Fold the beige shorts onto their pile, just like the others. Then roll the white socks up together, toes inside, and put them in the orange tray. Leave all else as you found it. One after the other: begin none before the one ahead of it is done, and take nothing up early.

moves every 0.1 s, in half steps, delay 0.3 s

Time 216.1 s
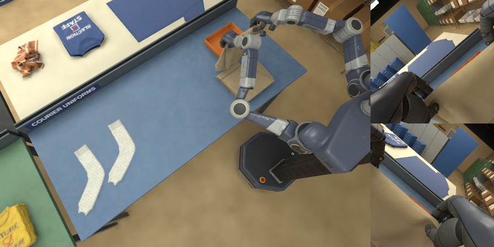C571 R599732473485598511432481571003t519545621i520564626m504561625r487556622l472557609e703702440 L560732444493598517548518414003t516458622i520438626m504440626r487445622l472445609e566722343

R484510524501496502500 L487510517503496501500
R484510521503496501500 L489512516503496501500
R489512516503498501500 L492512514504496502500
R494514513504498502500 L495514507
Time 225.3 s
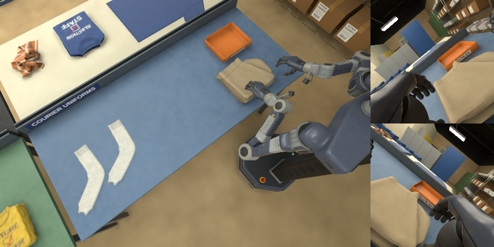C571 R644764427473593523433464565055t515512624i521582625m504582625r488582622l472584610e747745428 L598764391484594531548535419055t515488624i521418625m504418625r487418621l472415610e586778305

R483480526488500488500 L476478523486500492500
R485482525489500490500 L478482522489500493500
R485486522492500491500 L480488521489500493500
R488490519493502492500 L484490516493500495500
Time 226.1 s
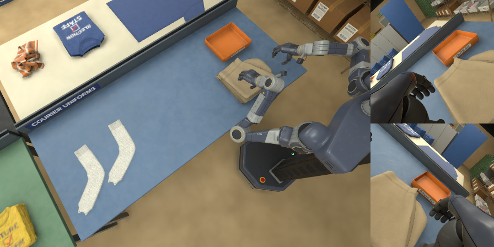C571 R638755439490599506429489569055t515512624i521582625m504582625r488582622l472584610e735731437 L589755400497599511551511415055t515488624i521418625m504418625r487418621l472415610e573762326

R462502511497490495500t500487500i500513500m500513500r500512500l500511497
R451506515498488492500t500488500
R447508517498486492500
R446512518495486491500m500502500 L501498497
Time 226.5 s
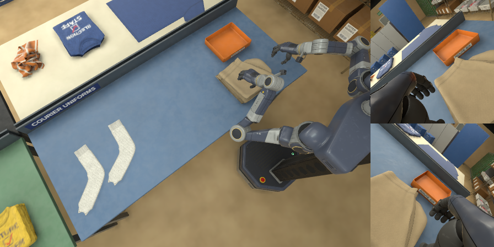C571 R637755440491599505428490568056t515511624i521583625m504583625r487583622l472585610e734730438 L589755400497599510552510415055t515488624i521418625m504418625r487418621l472415610e573762326

R445514516495484491500
R443520517496484493500
R444524519499486494500
R446530518499488494500e444496500
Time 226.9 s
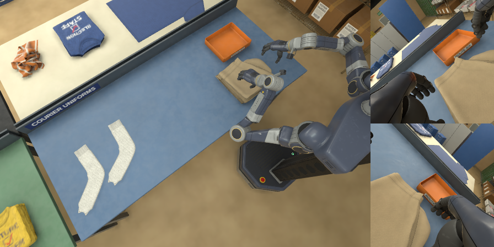C571 R624758444498600500420498560080t515499624i521594625m504594625r487594622l472595607e720728441 L588755400497599510552510415055t515488624i521418625m504418625r487418621l472415610e573762326

R450532518497490495500
R455534517498492497500
R460536514499494498500
R466538513
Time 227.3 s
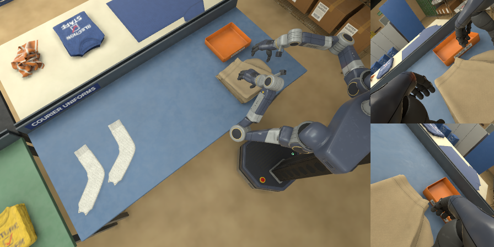C571 R613763448504600498414504552080t515499624i521594625m504594625r487594622l472595607e711727441 L588755400497599510552510415055t515488624i521418625m504418625r487418621l472415610e573762326

R473538513
R477542511500500500500
R480546509
R483548507e483520491
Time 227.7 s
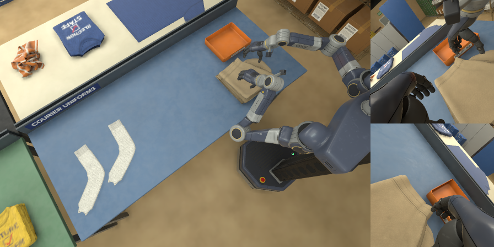C571 R604771452506600497412507548080t515499624i521594625m504594625r487594622l472595607e702730440 L588755400497599510552510415055t515488624i521418625m504418625r487418621l472415610e573762326

R487546505e489516493
R491542505
R495536503
R498520501
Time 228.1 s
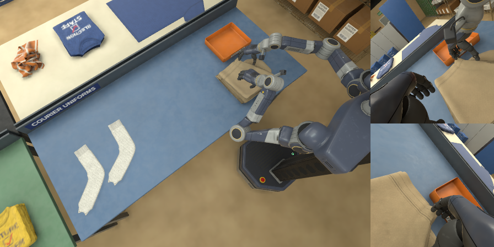C571 R598782455506600496412507547080t515499624i521594625m504594625r487594622l472595607e696735438 L588755400497599510552510415055t515488624i521418625m504418625r487418621l472415610e573762326

R500506500
hold
hold
hold
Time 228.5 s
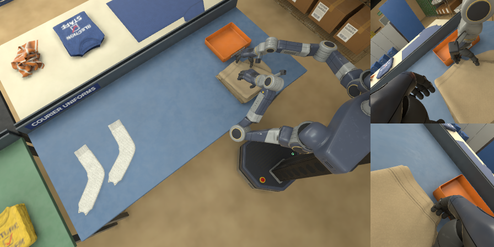C571 R597789455506600496412507547080t515499624i521594625m504594625r487594622l472595607e695738437 L588755400497599510552510415055t515488624i521418625m504418625r487418621l472415610e573762326

hold
hold
R502498499
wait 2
R502502499
R502510499
R502516499
R503516498
R503514498
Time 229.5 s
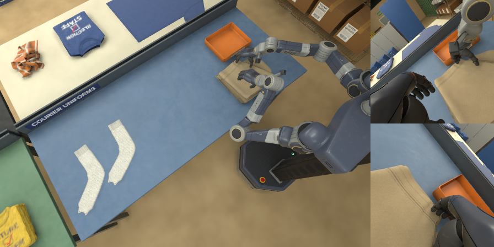C571 R597789456506600497412507548080t515499624i521594625m504594625r487594622l472595607e695738437 L588755400497599510552510415055t515488624i521418625m504418625r487418621l472415610e573762326

hold
hold
R502508499
hold
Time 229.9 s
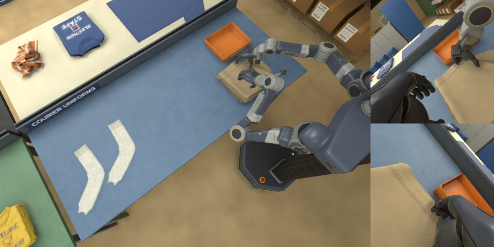C571 R597791456505600497412506548080t515499624i521594625m504594625r487594622l472595607e696739436 L589755400497599511552511415055t515488624i521418625m504418625r487418621l472415610e573762326

R503506498t500501500m500502501
hold
Rm501502501
R502506499
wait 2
R503488498
R505470497
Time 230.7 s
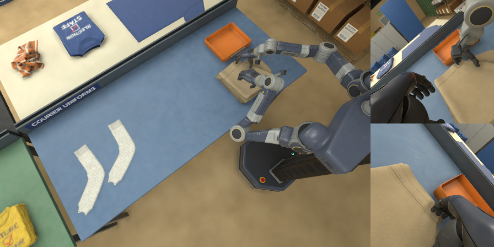C571 R597791456505600497412506548079t515499624i521594625m504594625r487594622l472595607e696739436 L588755400497599510552510415055t515488624i521418625m504418625r487418621l472415610e573762326

R509458495498500497500m500502500
R513450495m499500500
R517448493
R523450491m500499500e515476510
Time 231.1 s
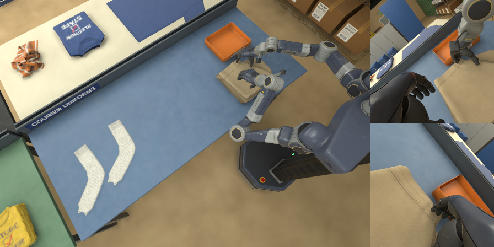C571 R598786456507600496412507548080t515500624i521594625m505596626r487594622l472595607e696737437 L588755400497599510552510415055t515488624i521418625m504418625r487418621l472415610e573762326

R529450490e527476510
R537452488501500502500e531480510
R545452485
R552456481501502502500
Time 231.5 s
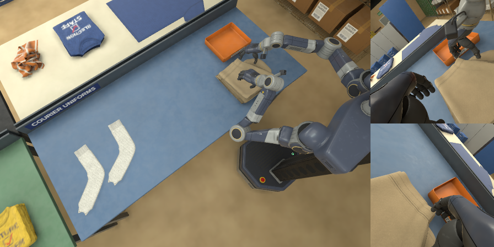C571 R602775454507600496412508548080t515500624i521594625m504595626r487594622l472595607e700732439 L588755400497599510552510415055t515488624i521418625m504418625r487418621l472415610e573762326

R556460481501502502500
R560464479502502503500
R560470479502502503500
R558476480502502503500e555496498
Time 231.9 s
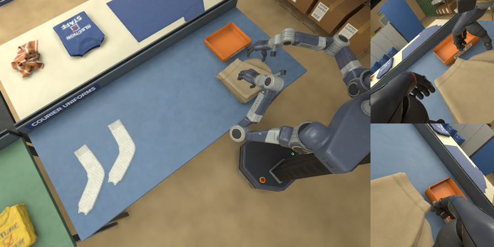C571 R611767451505600498413506548080t515500624i521594625m504595626r487594622l472595607e708730441 L588755400497599510552510415055t515488624i521418625m504418625r487418621l472415610e573762326

R554482482
R546488484501500502500
R528494488
hold
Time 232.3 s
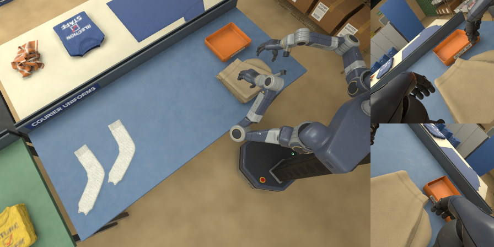C571 R624761447502600500413502550080t515500624i521594625m504595626r487594622l472595607e720729440 L588755400497599510552510415055t515488624i521418625m504418625r487418621l472415610e573762326

hold
hold
hold
R501496497
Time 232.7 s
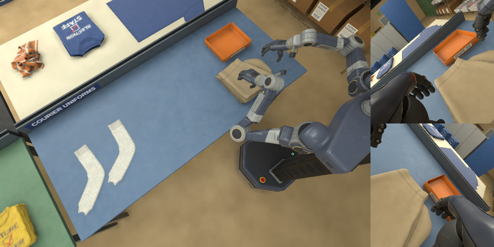C571 R629760445501600500413501550080t515500624i521594625m504595626r487594622l472595607e727730439 L588755400497599510552510415055t515488624i521418625m504418625r487418621l472415610e573762326

R501488497e498488501 L502488499e497488499
R501472497e500472500 L501472497e497470499
R501458497e500460500 L501458497e497460499
R501452497e498458501 L501454497e498456501
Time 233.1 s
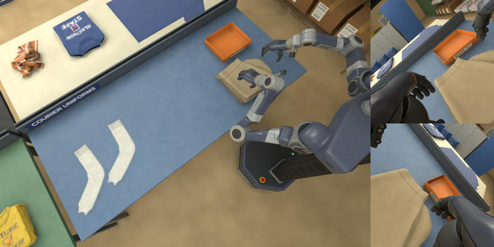C571 R629759445501600500413501550080t515500624i521594625m504595626r487594622l472595607e726730440 L588755400497599510552510415055t515488624i521418625m504418625r487418621l472415610e573762326

R502456499e498460501 L502456499e498458501
R500466500e500464500 L502466499e502466496
R500482500 L502482499
R501496497
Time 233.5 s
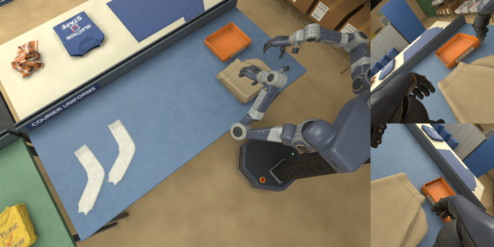C571 R629750445501600500413501550080t515500624i521594625m504595626r487594622l472595607e726722440 L588746400497599510552510415055t515488624i521418625m504418625r487418621l472415610e573753326

hold
hold
L501498497
hold
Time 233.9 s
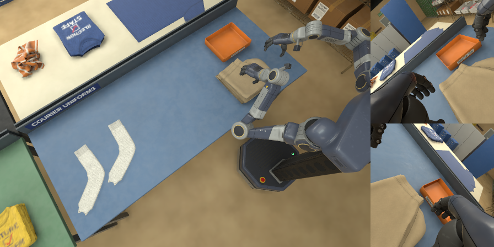C571 R629747445501600500413501550080t515500624i521594625m504595626r487594622l472595607e726717440 L589743400497599510552510415055t515488624i521418625m504418625r487418621l472415610e573749326

B501502500
B502505501
B503510502
B505515503
B507519504
